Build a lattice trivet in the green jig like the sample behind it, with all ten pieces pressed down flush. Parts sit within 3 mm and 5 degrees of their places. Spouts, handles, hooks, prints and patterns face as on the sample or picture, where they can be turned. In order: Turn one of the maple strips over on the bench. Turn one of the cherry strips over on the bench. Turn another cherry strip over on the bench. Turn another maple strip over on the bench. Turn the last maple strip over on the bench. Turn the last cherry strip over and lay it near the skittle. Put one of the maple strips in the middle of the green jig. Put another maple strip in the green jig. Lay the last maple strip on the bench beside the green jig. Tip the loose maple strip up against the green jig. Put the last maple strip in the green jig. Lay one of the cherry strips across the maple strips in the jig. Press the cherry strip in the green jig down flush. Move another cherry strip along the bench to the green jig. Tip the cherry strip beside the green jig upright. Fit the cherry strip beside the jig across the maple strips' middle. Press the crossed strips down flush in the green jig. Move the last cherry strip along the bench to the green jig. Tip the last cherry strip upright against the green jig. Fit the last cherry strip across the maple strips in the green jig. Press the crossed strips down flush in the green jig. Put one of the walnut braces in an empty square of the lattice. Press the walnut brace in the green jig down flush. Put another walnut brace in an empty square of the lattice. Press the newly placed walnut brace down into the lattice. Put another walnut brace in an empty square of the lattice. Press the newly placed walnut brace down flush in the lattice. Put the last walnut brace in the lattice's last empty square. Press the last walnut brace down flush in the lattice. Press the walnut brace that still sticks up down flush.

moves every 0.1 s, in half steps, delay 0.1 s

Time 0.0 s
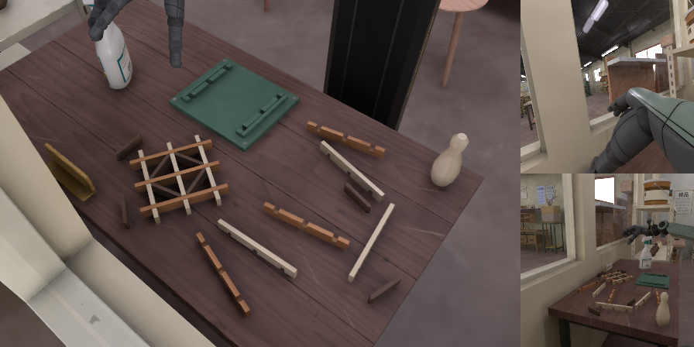C554 R442624411468558425408461509115t519487648i527625649m505626650r484626645e568608483

hold
Rm500498500
Ri497500500m500477498r500488501
Ri495500500m501448482r500451492
Ri493500499m502435455r502430465
Rm502452449r503439437
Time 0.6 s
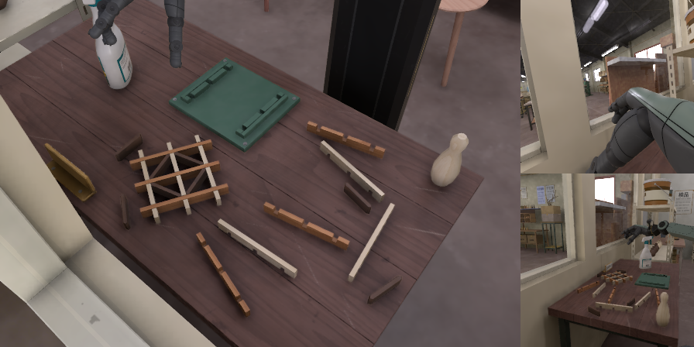C554 R442624411468558425408461509099t519487648i524624649m506587641r483593643e568608483

Rm502479463r504471444
Rm501495485
Rm501498492r500500491
Rm500500494
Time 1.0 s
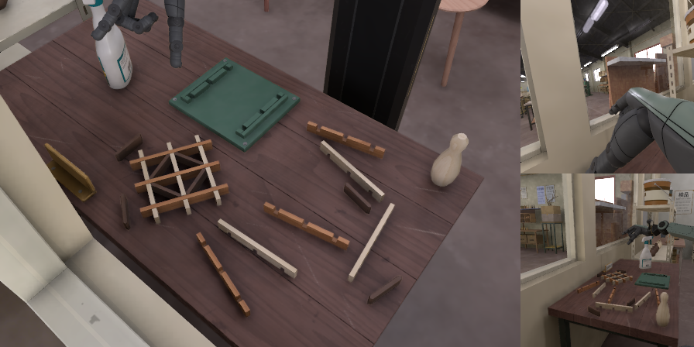C554 R442624411468558425408461509081t520487647i520621650m508553595r487548581e568608483

Rm500500496 B496500500
B487500500
B475500500
B464500500
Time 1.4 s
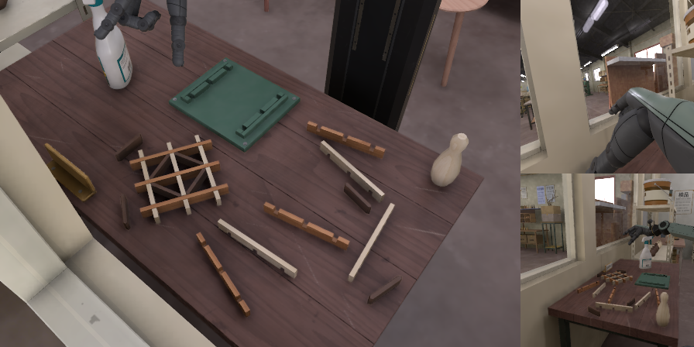C554 R444624413468559425408461509080t520487647i520621650m508553590r487548580e569608485

B455500500
B448500500
B446500499
B447500499
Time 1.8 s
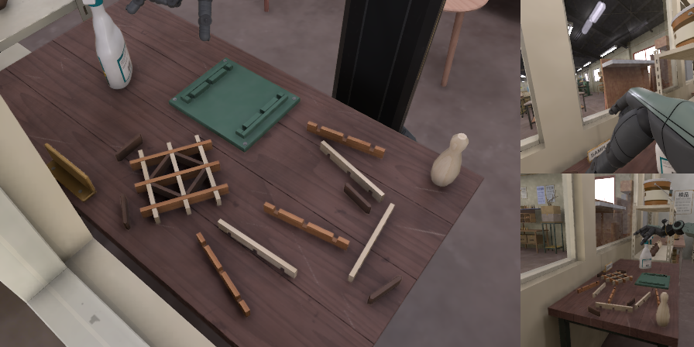C554 R455624432468558425408461509080t520487647i520621650m508553590r487548580e579608501

B451500500
B458500500
B467500500
B478500500
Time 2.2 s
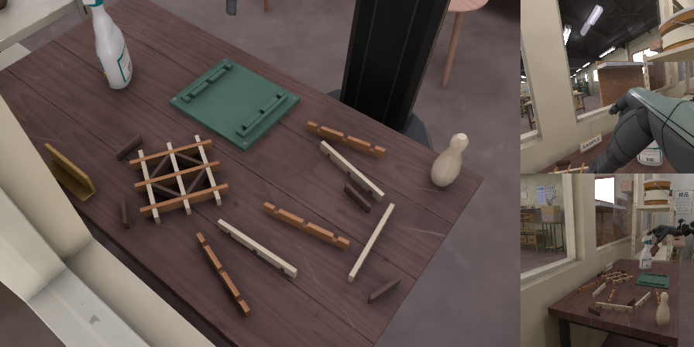C554 R466623450468558425408461509080t520487647i520621650m508553590r487548580e591608520

B491500500
hold
hold
hold
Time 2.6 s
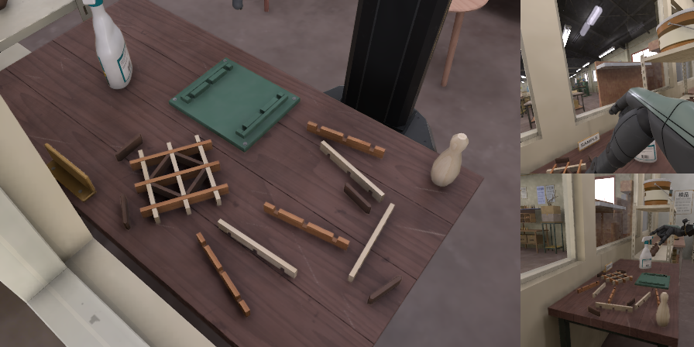C554 R468624453468558425408461509080t520487647i520621650m508553590r487548580e594608524

hold
hold
hold
hold
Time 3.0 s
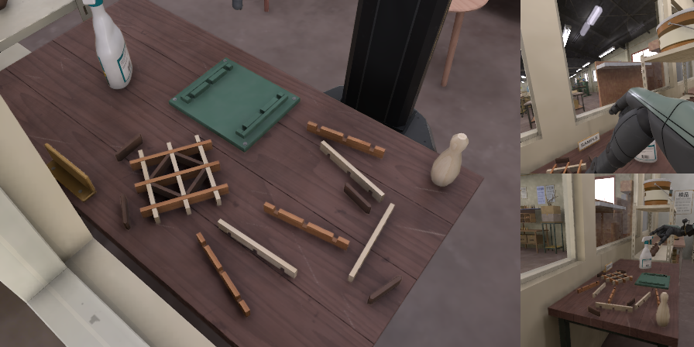C554 R468623453468558425408461509080t520487647i520621650m508553590r487548580e593608524

hold
R500506500
R501516501e500518500
R501528501e500534500
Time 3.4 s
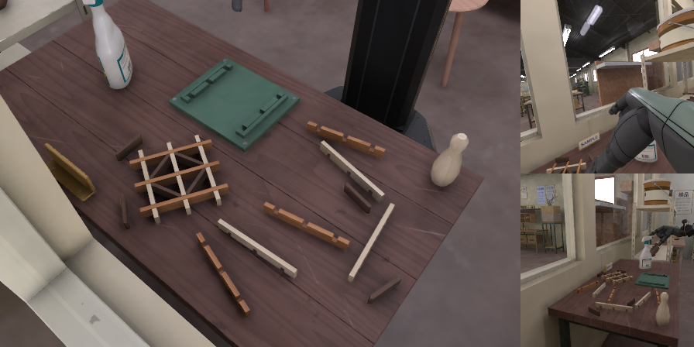C554 R467625452468558425408461509080t520487647i520621650m508553590r487548580e593608524

R500540500e500542500
R499550499e500542500
R499552499e500542500
R500544500e500540500
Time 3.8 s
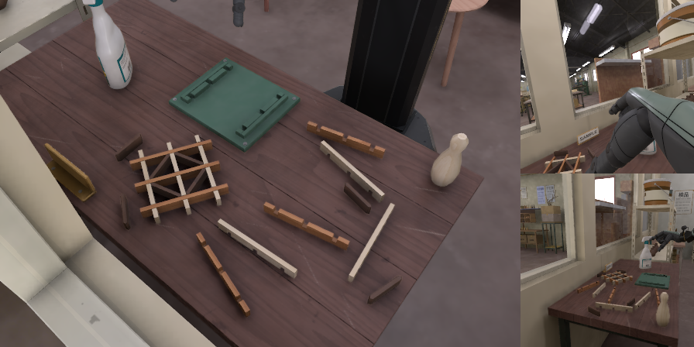C554 R468635452468558425408461509080t520487647i520621650m508553590r487548580e594616524

R501540501e500540500
R500540500e500540500
R500540500e500540500
R500538500e500540500
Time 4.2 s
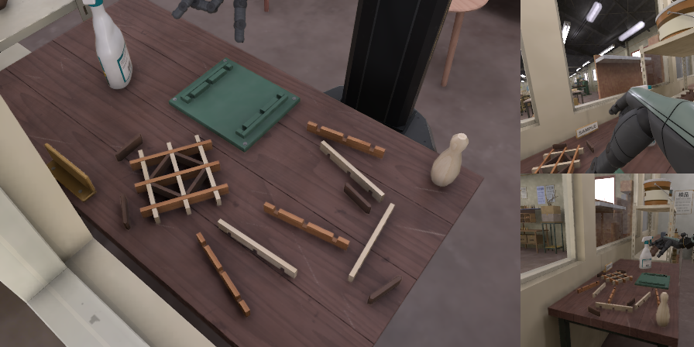C554 R467644452468558425408461509080t520487647i520621650m508553590r487548580e594625524

R500538500e500540500
R500540500e500540500
R500540500e500540500
R500540500e500540500
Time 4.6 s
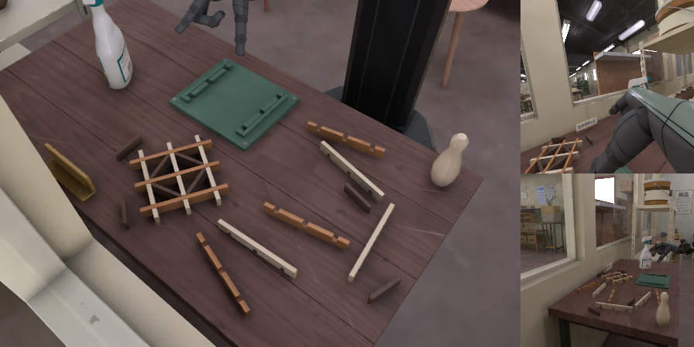C554 R468653452468558425408461509080t520487647i520621650m508553590r487548580e594634524

R500538500e500540500
R500534500e500540500
R500524500e500538500
R500512500e500522500
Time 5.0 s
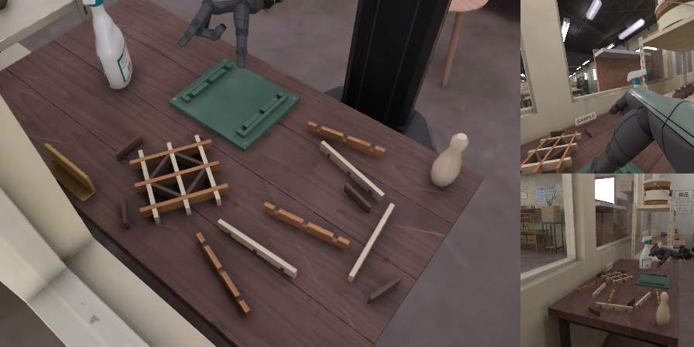C554 R468661452468558425408461509080t520487647i520621650m508553590r487548580e594643524

hold
hold
hold
hold
R501502490t500502501i500498500
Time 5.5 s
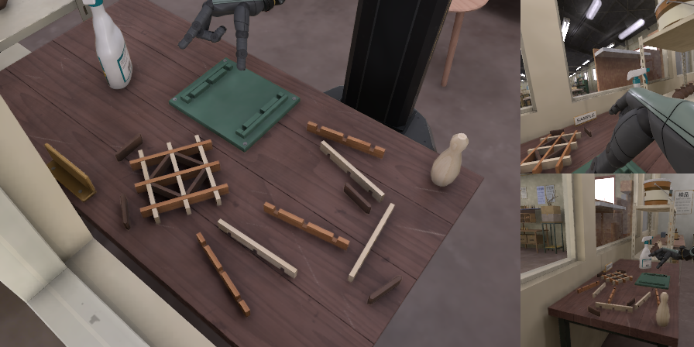C554 R468662452468558425408461509080t520487647i520621650m508553590r487548580e593646524

R503502477500498500500t500506501i500495500
R502504460503494497500t500509501i500493500
R502508443504488496500t500511501i500495499
R503508431504482493500t500509500
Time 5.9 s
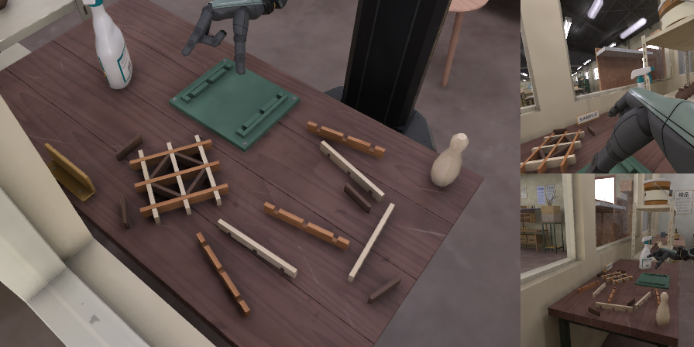C554 R468662448470559425408462507072t520491648i520613652m508553590r487548580e591646525

R503508422507478490500t500506499i500495499
R503508419510474490500t500505498i500493499
R502508418510472490500t500507500i500490500
R502508415510472490500t500509500i500490500
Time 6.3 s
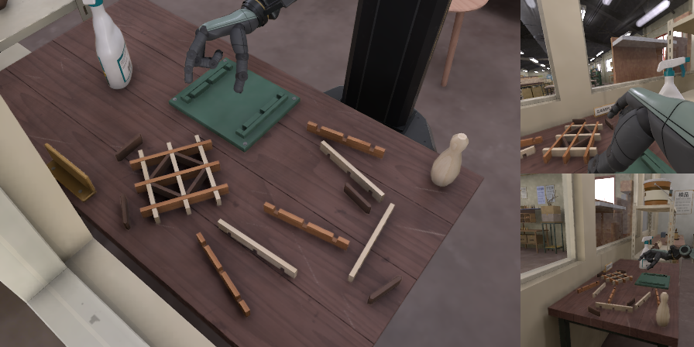C554 R469664431486564425406468490058t520502649i520606650m508553590r487548580e580648521

R503508414511472491500t500511500i500489500
R505508415511472491500t500511500i500489500
R503508414510472493500t500511500i500489500
R503508414511472494500t500511500i500489500
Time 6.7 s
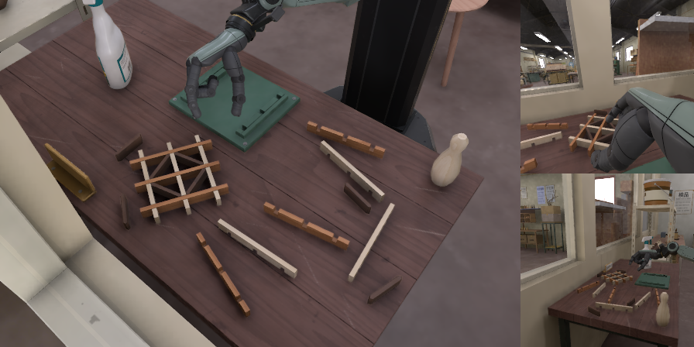C554 R471667412506571430408476468039t520514649i520593650m508553590r487548580e565647512

R502508415513472496500t500510500i500489500
R503508414513474496500t500510500i501489500
R503508414513474496500t500510500i500494500
R503510414513472496500t500510500i500496500
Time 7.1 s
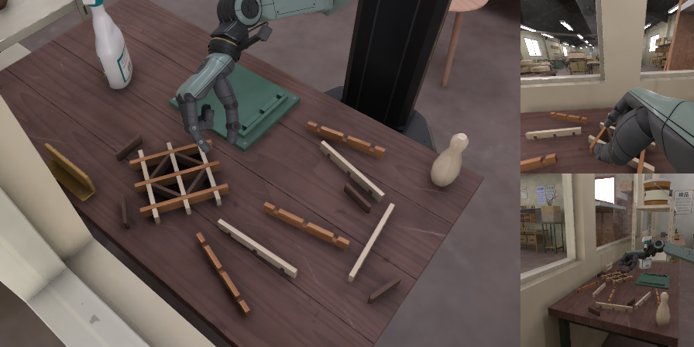C554 R473669393523576439416483448020t520526649i520579650m508552590r487548580e550643499

R503510414514472497500t500503499i500494499m500500499r500500499
R503512417513476498500t501512497i503485496m500500497r500500497
R505516421510480498500t500501500i500501500m499500500r500500499
R506518431508484500500t500501500i500501500m500500501
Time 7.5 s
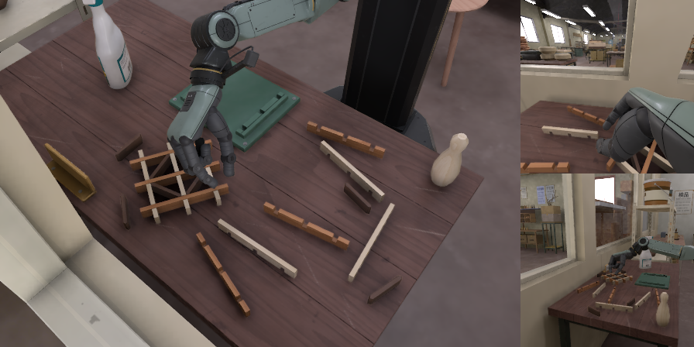C554 R474672375536581453429492430007t520536648i522570649m508552589r487548579e536634483

R505520443506488500500t500506499i500497499m500500499r500500499
R502522466t499500501i499504501m500500501r500500501
R498522487501500501500t500503500i500499500m500500499r500500501
R499514499t500496502i499507502m500500501
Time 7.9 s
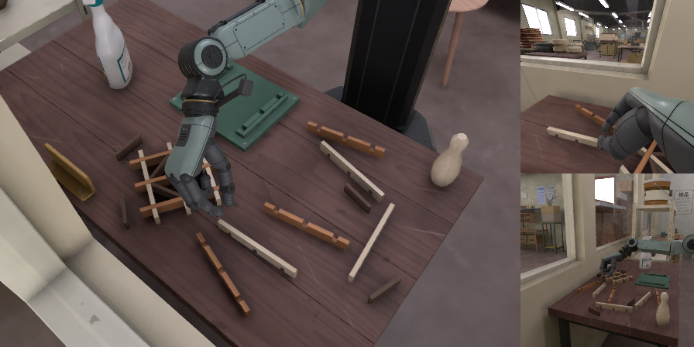C554 R476676362541582461436496424000t520541647i522568648m508552588r487548578e529625471

Rt500497501
Rm500500501
Rt500499500
hold
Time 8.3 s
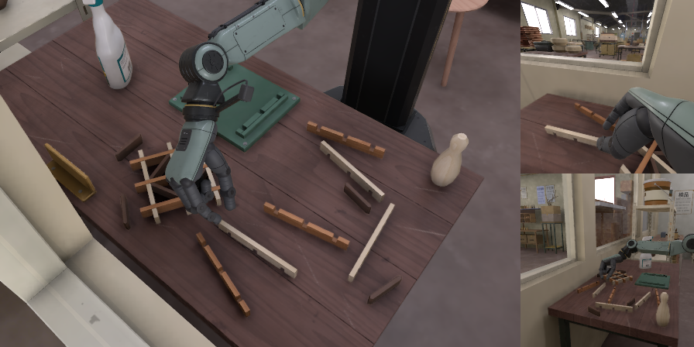C554 R476678362540583461435495424007t520537649i521575650m508553590r487548579e529624471

R500506500
R499512499
R497524497
R496534496
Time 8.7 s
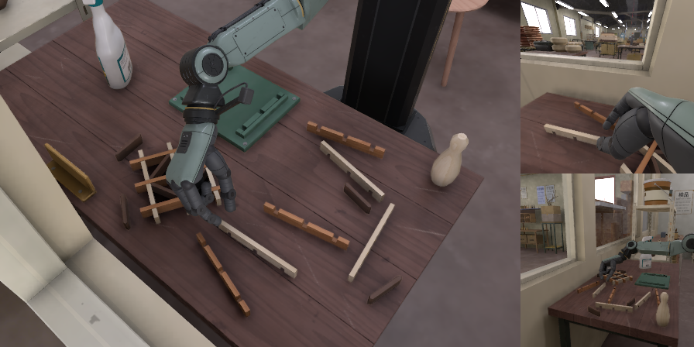C554 R475680362540583461435495424007t520537649i521575650m508553590r487548579e528624471

R497538497
R499536499
R500528500
R500516500
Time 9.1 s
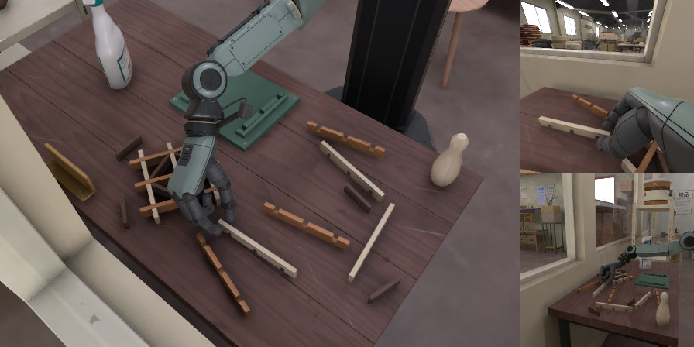C554 R475688362540583461435496424007t520537649i521575650m508553590r487548579e526621469

R500506500
R500502500
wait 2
Rt499504500i500496500
R500504500t499506500i500494500
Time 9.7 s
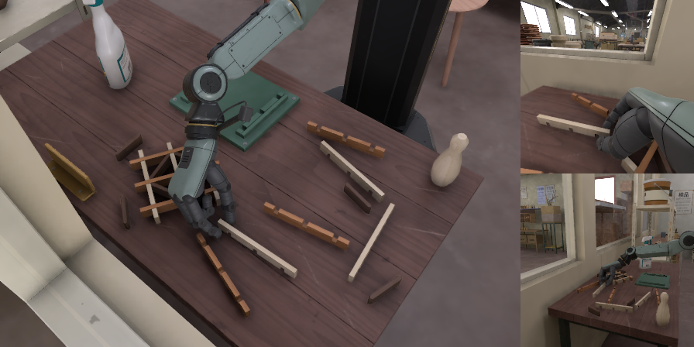C554 R475690361540583461435495424007t520537649i521575650m508553590r487548579e526621468

hold
Rt499506500i501494500
Rt499506500i501494500
R501502499t499506499i501494500
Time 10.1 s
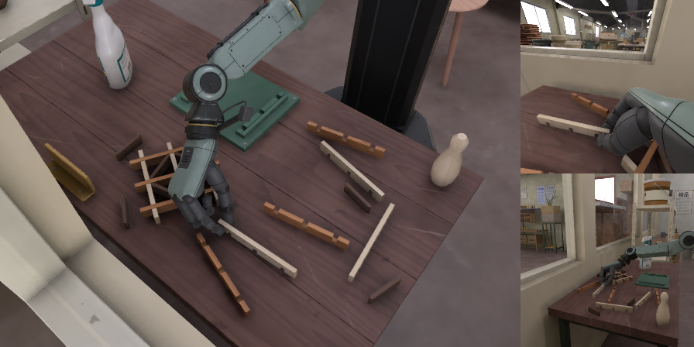C554 R475690362540583461435496424000t521542650i522568651m508553590r487548579e526620468

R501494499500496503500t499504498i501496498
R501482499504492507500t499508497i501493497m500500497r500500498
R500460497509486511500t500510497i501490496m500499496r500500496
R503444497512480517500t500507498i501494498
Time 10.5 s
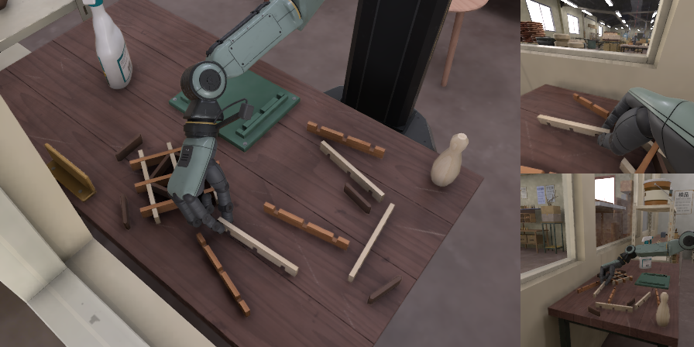C554 R475687361539585465439495421000t520543649i522567651m508553588r487548579e526621468

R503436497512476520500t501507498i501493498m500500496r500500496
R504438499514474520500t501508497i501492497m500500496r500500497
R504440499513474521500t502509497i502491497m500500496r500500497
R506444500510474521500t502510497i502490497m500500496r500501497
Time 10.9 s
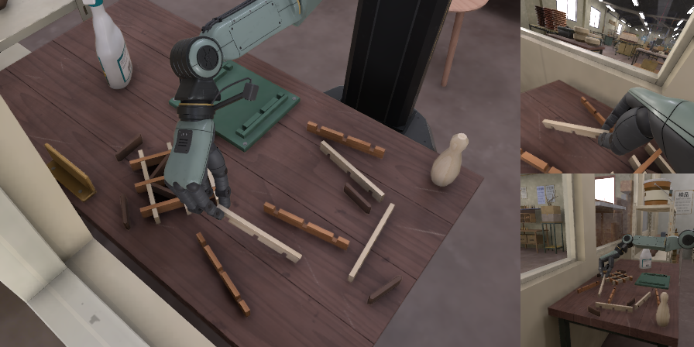C554 R475674362530593479455495411000t520544649i522567650m508552583r487548574e526619466

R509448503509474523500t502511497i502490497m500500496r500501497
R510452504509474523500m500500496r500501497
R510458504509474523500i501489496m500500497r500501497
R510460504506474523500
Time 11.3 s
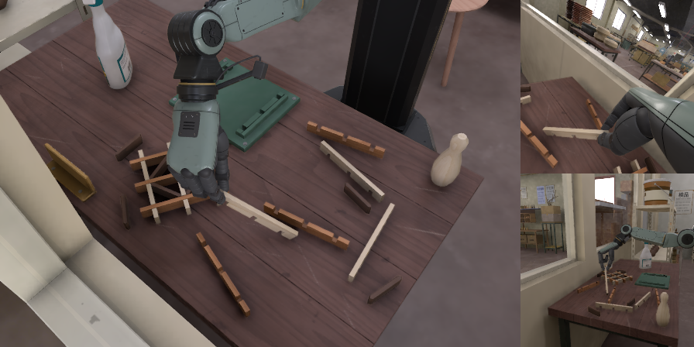C554 R476663363516598490474495404000t520544649i522567651m508552578r487550570e527618463

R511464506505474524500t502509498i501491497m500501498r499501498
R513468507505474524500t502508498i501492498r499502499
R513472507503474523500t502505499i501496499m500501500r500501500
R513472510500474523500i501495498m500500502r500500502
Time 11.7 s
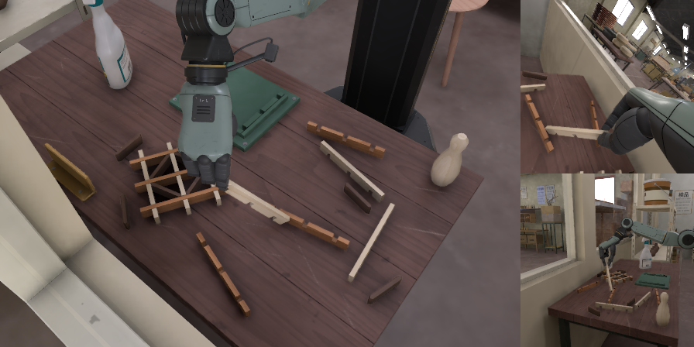C554 R478655364498600495495495400000t520544649i522567651m508553576r486551568e529619462

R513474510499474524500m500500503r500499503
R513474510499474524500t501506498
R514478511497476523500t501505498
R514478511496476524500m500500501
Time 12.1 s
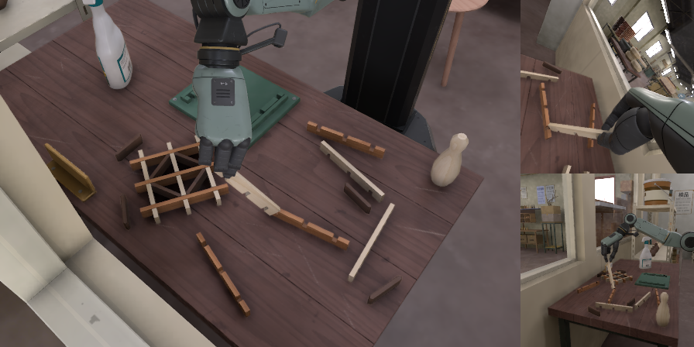C554 R480649367481598492516495401000t521544649i522568650m508553579r486551571e532621464

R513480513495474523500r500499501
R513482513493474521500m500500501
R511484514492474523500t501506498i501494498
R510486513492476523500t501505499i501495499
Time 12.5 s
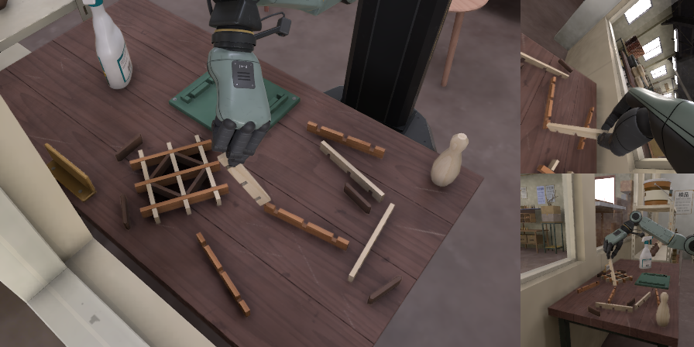C554 R483645369466592481536494407000t521543649i522567650m508553580r486550571e535626468

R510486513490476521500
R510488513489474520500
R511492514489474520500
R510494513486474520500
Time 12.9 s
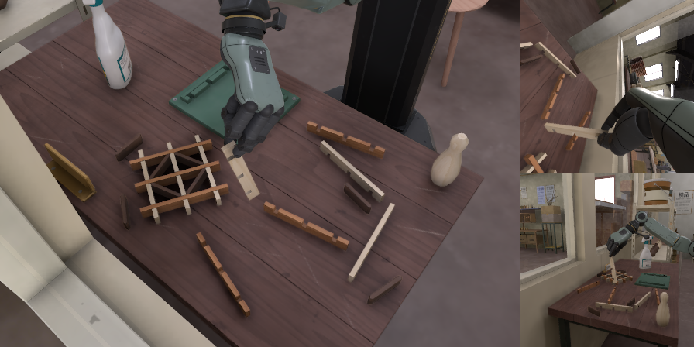C554 R485641371456583466554495416000t521543649i522567651m508553580r486550571e538630473

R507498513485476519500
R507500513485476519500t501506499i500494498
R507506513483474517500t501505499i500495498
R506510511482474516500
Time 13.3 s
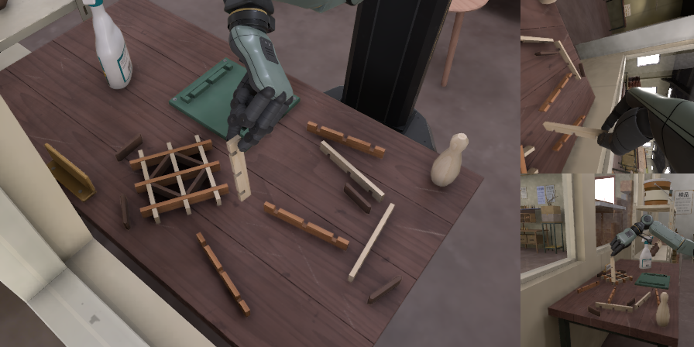C554 R487641373453571448570495429000t521543649i522567651m508553580r486550571e541634479

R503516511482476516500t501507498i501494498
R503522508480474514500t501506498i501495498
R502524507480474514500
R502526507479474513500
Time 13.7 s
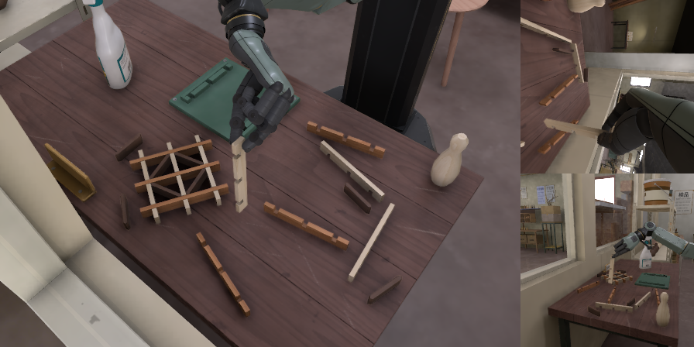C554 R488644374457557430583494445000t521544649i522567650m508553580r486550571e542637485

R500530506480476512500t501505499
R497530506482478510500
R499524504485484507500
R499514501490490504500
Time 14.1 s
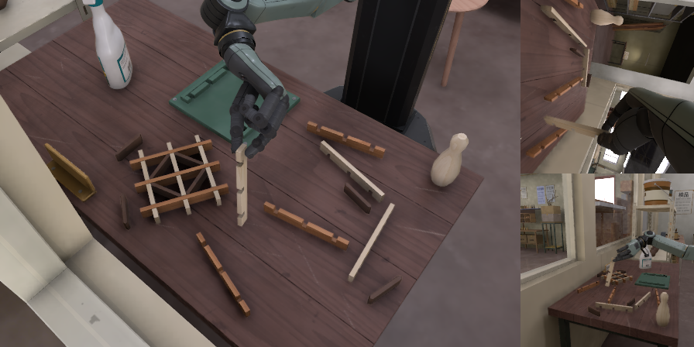C554 R488649375467542416592495461000t521543649i522567650m508553580r486550571e541638489

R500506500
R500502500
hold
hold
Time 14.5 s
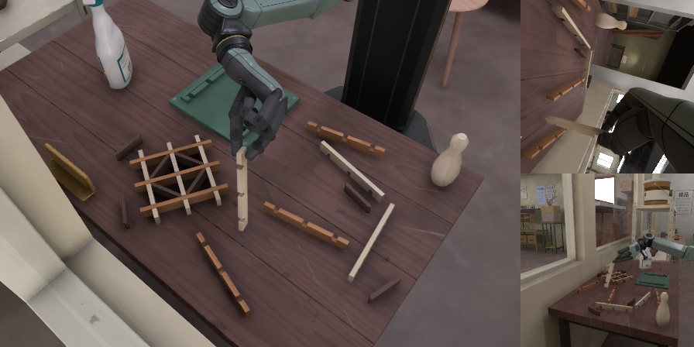C554 R488651375469539413593495464000t521543649i522567650m508553580r486550571e541638489

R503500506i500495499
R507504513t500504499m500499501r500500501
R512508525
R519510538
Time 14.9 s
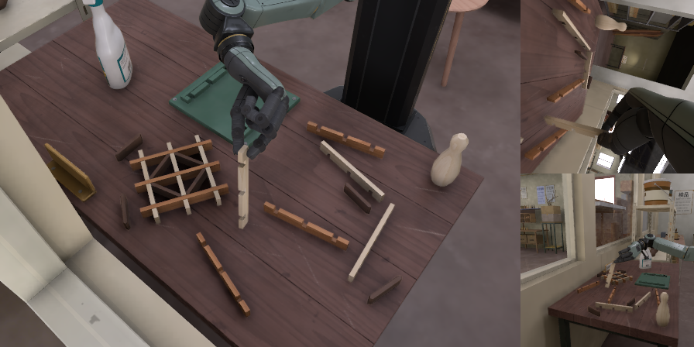C554 R489651377468539414593495464000t521543649i522568651m508553581r486550572e542639490

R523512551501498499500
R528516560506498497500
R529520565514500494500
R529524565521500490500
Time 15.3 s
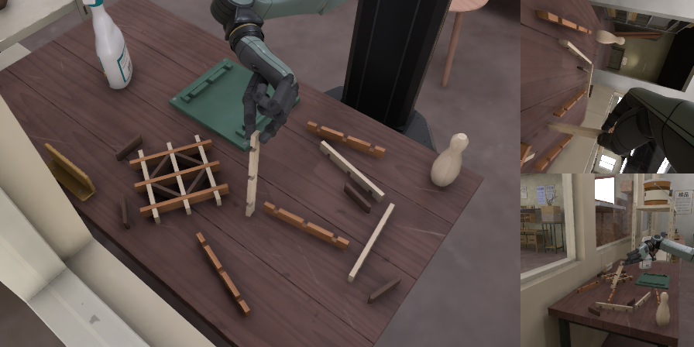C554 R494655389470543415593495464000t521543649i522567651m508552581r486550572e548642497

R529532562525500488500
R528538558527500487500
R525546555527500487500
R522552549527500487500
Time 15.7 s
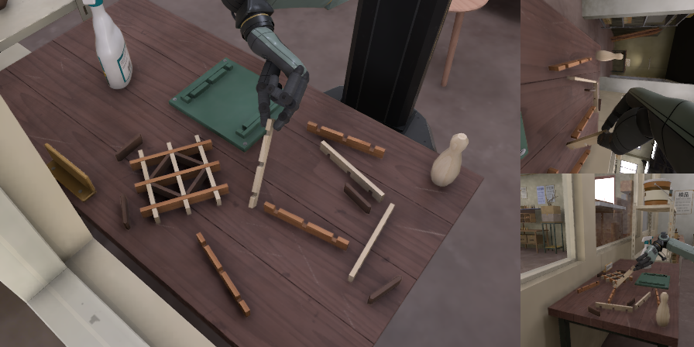C554 R501663403474560424593494463000t521543649i522567651m508552581r486550572e554645503

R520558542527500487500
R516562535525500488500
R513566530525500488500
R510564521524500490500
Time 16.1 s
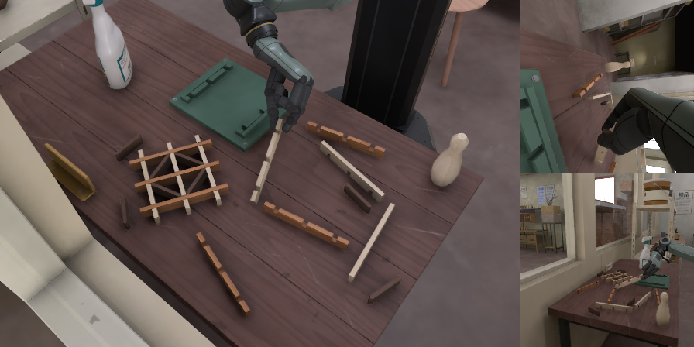C554 R505677413480575437592492461000t521543649i522567651m508552581r486550572e556646505

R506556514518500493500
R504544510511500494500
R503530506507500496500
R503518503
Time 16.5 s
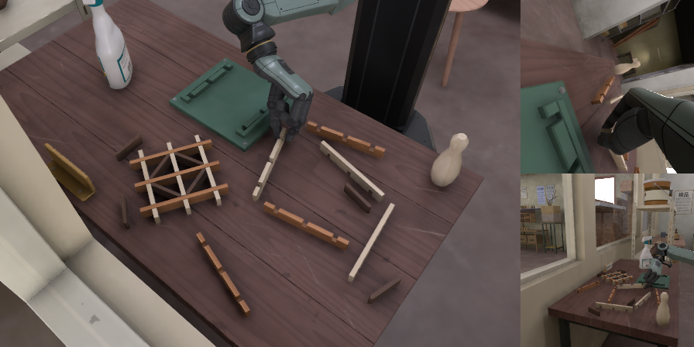C554 R507689416485583447592492461000t521543649i522567651m508552581r486550572e556645504

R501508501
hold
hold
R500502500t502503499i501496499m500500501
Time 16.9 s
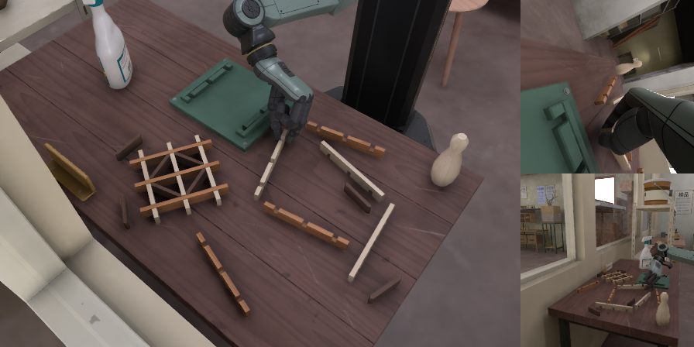C554 R507690417485583447592492461000t519544649i522568651m508552581r486550572e556645504

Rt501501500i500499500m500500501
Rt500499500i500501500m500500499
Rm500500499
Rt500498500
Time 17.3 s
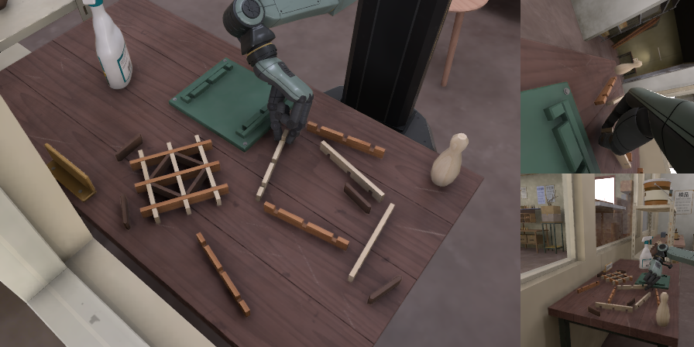C554 R507690417485584447592492461000t518544649i521569651m508552581r486550572e556645504

R499498499i500501500
R499488499t501495500i500503499
R500474497t501492500i499507499m500500503r500499502
R504452490500504500500t501494500i499507500m500500505r500499505
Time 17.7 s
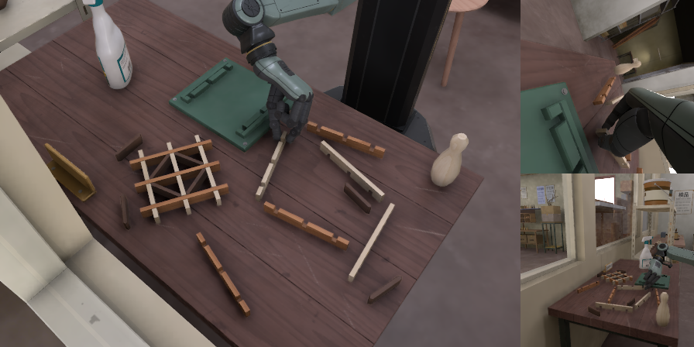C554 R507688417485584447591492460002t519540649i522570650m508552581r486550572e555645504

R508436480500508500500i499505500m500500506r500499505
R515446467500518500500m500499504r500500504
R519466457500530500500m500500503r500500503
R522482452499536501500m500500502
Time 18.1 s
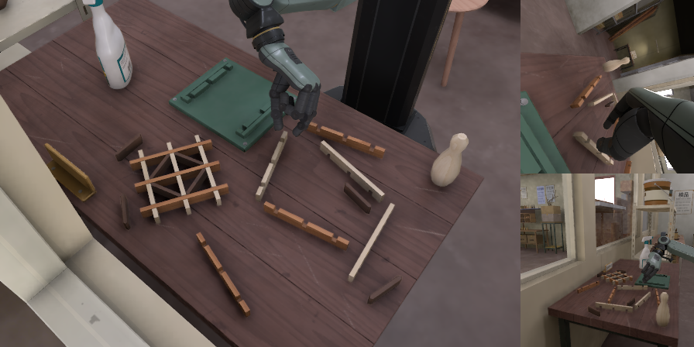C554 R509677411479584450587492451009t519536649i521577650m508552587r486549578e557645504

R522490452499536501500m500501502
R521494453499536501500
R521496453497536500500
R521496453497536500500
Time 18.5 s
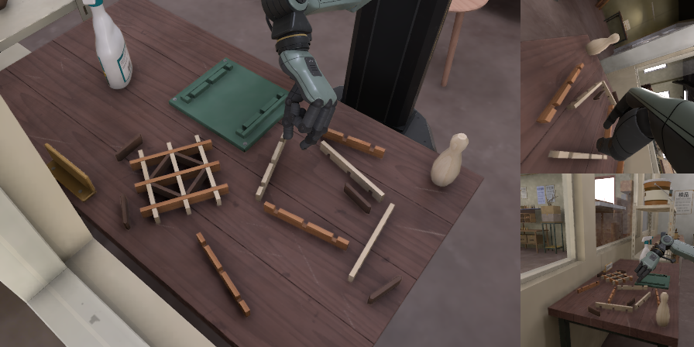C554 R513674401466584458570493429010t520535649i521577650m508552589r486549579e563647505

R521498453499536501500
R521500453499536501500
R519500452499536501500
R521500450499536501500
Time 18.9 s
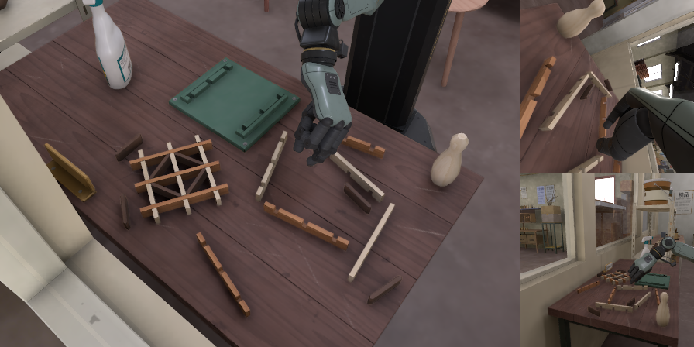C554 R517674391455584469548493412010t520535649i521577650m508553589r486549579e567647505

R521500450499536501500
R519502452499536501500
R519500449499536501500
R519502449499536501500
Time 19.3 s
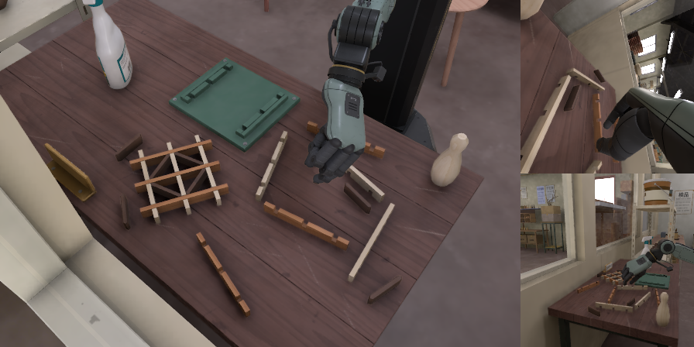C554 R521674380448583482522493403010t520535649i521577650m508553589r486549579e568646499

R518502450499536501500
R519502452501536501500
R521502450500534500500
R518502450500534500500
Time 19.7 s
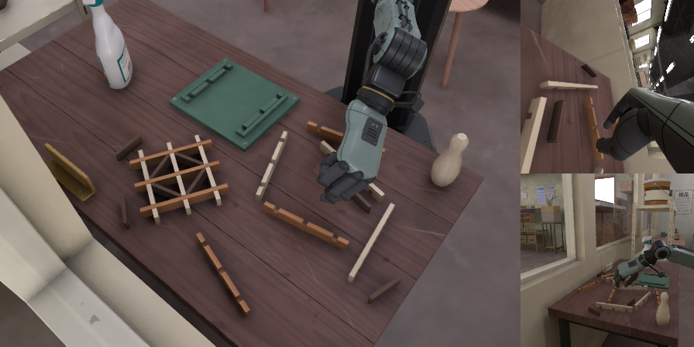C554 R525674370444583497494493400010t520535649i521577650m508553589r486549579e569643487

R518504450500536500500
R518504450499536501500
R518506450499534501500
R516508452500528500500
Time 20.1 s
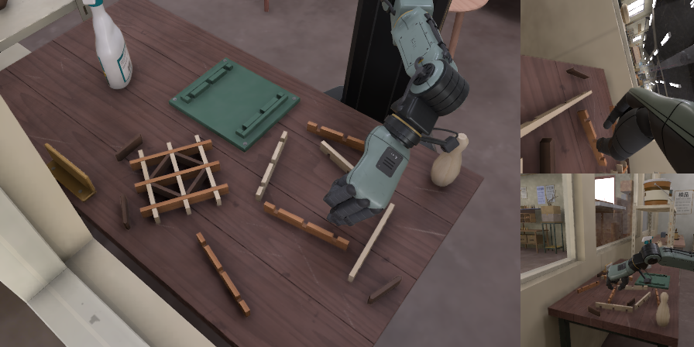C554 R529675360445583512467492406010t520535649i521577650m508553589r486549579e571636470

R518512453500522500500
R514518463500516500500
R508522480500508500500
R503522494
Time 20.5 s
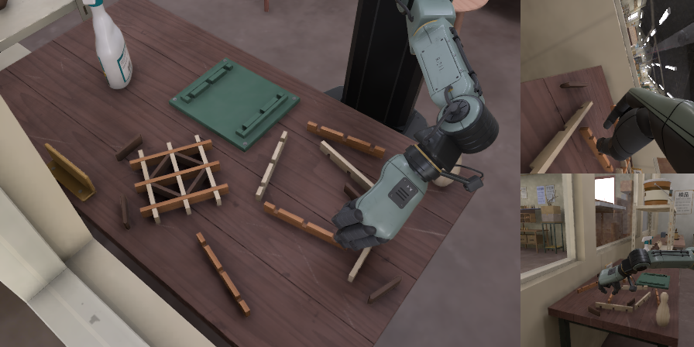C554 R532679351448582522452493412010t520535649i521577650m508553589r486549579e574626454

hold
hold
hold
hold
